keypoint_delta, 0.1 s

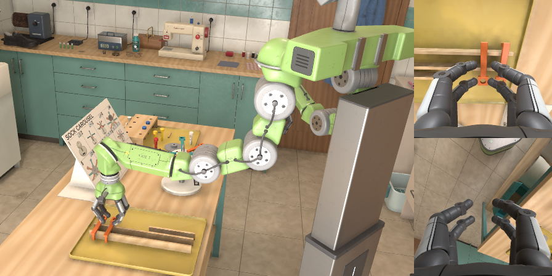R 360 757 1720, 0 100 0, -90 0 -43, 34, tips 18 -25 146, 18 25 146, -18 25 146, -18 -24 147. L -266 878 1184, 0 100 -1, -99 0 16, 23, tips 18 21 145, 18 -18 145, -18 -18 145, -18 17 145. Base. Camera 1809, 3 43 90, 100 -7 0

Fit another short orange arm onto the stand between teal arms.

R500500500504500502496500498i500500500m500500500r500500500 L501499509487499503512499499t500505501i500493501m500493501r500508501 B500500500
